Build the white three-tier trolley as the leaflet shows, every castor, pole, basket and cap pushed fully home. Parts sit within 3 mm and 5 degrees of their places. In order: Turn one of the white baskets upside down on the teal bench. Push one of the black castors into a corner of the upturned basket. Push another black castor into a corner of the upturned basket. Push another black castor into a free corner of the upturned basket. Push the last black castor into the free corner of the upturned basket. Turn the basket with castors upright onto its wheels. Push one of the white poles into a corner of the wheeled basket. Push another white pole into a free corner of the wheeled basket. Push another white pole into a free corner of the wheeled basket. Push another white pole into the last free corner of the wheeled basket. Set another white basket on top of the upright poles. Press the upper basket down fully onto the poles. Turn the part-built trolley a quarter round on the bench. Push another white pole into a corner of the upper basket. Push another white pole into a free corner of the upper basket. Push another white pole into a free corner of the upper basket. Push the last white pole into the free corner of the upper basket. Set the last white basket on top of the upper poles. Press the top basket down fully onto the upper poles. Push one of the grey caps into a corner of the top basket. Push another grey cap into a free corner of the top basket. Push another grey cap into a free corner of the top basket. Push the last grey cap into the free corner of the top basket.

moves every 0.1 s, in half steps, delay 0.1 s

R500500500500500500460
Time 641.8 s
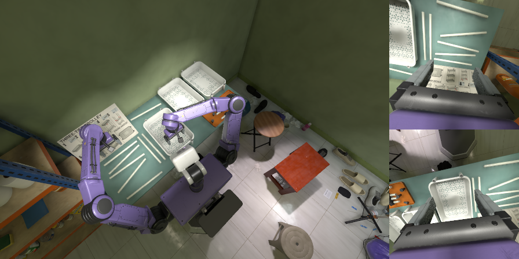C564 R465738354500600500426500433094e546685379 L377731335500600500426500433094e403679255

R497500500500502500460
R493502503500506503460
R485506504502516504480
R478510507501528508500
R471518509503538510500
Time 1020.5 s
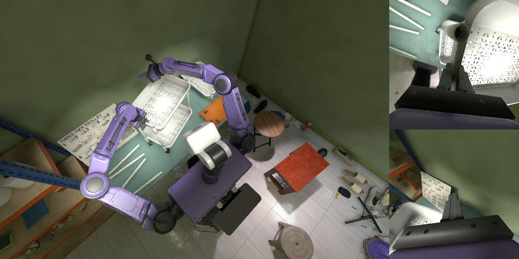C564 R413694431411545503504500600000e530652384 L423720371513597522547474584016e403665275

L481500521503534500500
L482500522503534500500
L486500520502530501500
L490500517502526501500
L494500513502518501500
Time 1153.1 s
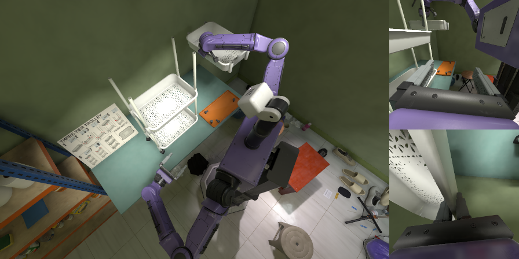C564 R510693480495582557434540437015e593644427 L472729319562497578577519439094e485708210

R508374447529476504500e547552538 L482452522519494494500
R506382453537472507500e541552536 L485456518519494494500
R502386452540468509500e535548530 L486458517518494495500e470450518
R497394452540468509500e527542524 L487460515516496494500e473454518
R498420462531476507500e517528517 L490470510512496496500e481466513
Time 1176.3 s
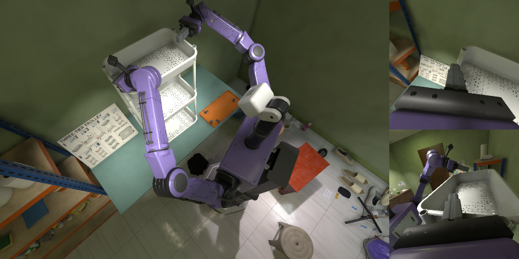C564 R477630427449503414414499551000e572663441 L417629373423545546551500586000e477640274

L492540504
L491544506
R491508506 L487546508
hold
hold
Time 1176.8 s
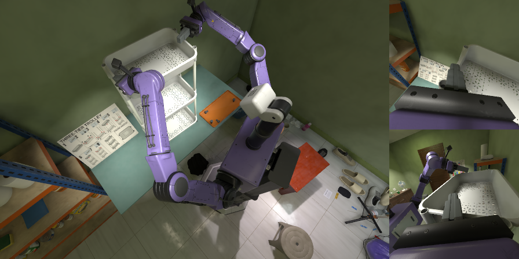C564 R478630427449503414414499551000e572664441 L418630371422542547551500586000e476641271

hold
L486538512
hold
hold
hold
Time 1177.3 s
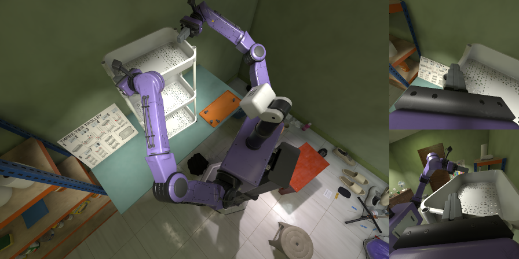C564 R478630427449503414414499551000e573664441 L418631372422541547551500586000e476641271

hold
hold
hold
R488498504 L488526511
R488488504 L488514511
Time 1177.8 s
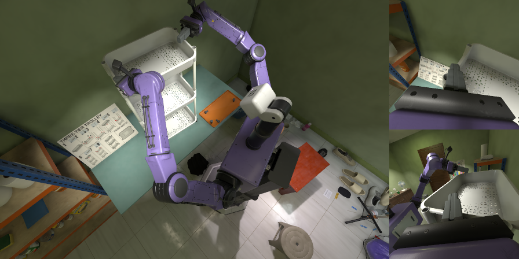C564 R478630427449503414414499551000e573664441 L418631371422541547551500586000e476641271

R490468503 L489494509
R493452503 L491474506
R499442502 L496452502
R502442497 L502434497
R508454496 L509434494
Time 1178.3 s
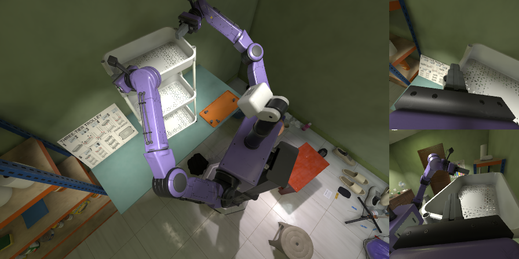C564 R476624428449504414414500551000e570661439 L416629373423545546551500586000e477640274

R507470497 L509448494
L504468498
hold
hold
hold
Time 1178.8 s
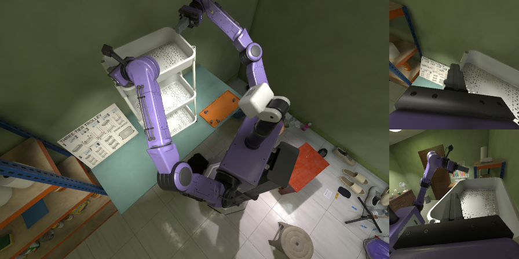C564 R478618428449504414414500551000e567659436 L417619372424545546551500586000e480638279

L501498498
hold
hold
hold
hold
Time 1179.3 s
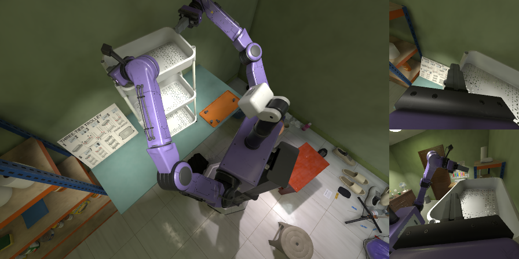C564 R477618427449504414414500551000e567659436 L417619372423545546551500586000e480638279

hold
B500500499
B500500490
B500500473
R503500502 L502500504 B500500453
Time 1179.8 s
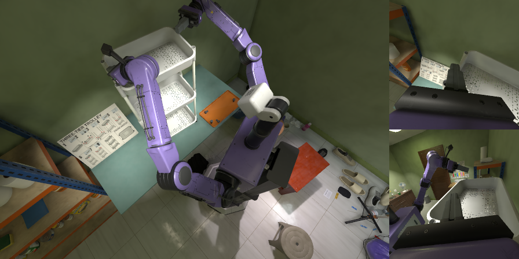C564 R478618428449504414414500551000e567659436 L417619373424545546552500586000e480638279

B500500439
L508500510 B500500433
B500500435
B500500446
B500500464
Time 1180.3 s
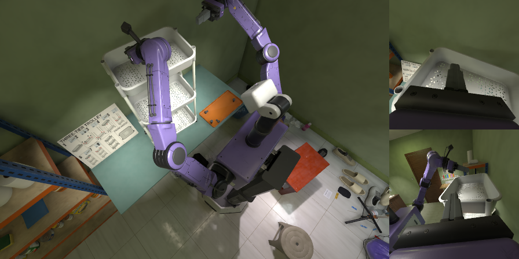C564 R502619444433503426426500567000e591659435 L432619402434545560567500574000e475638297

L494500491
R490500493 L491500491
hold
hold
hold
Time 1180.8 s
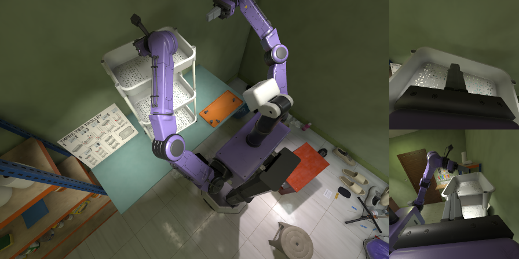C564 R509618447429504430430500571000e598659433 L437619410438545564572500570000e474638303

hold
R509510501500500500540
R515524503500500500540
R527552507502500501540
R544580511500502503511
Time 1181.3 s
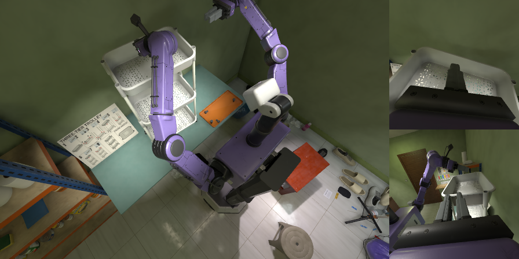C564 R510620448429504430430500571031e599659433 L437619410438545564572500570000e474638303

R556606515
R562622517499504504500
R564632516
R563636515502504504500
R561640514500506503500
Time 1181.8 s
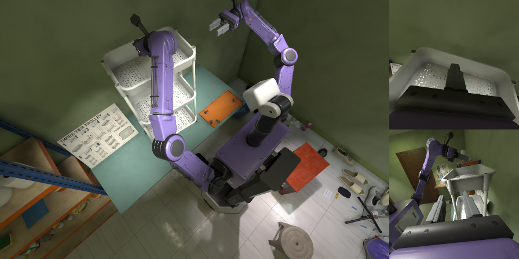C564 R518635450428502431431499572042e617669436 L437619410438545564572500570000e474638303

R560640513500506503500
R561640514500508503500
R563640515500510500500
R563640515500512500500
R563638515500512500500
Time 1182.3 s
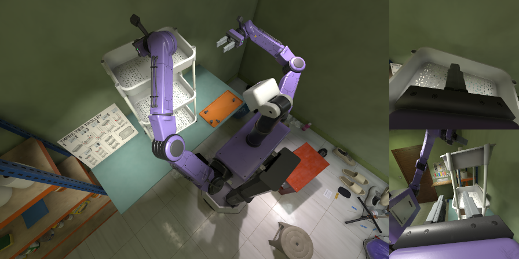C564 R531664453424500435435497576042e634682434 L437619410438545564572500570000e474638303

R560638515501514498500
R560638515500516497500
R560640515501518496500
R562640517499520494500
R562640517499520494500
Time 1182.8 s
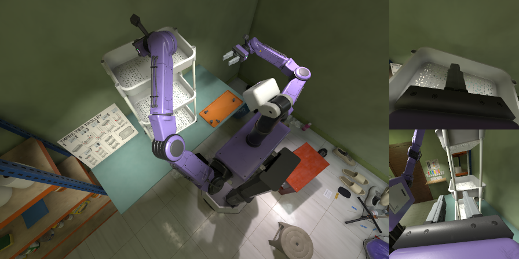C564 R542690456418500443443498582042e646695428 L437619410438545564572500570000e474638303

R562640517500522493500
R562640517500524493500e546538449
R562640517501526491500e541536448
R563640518501528488500e539530449
R565640519502530487500
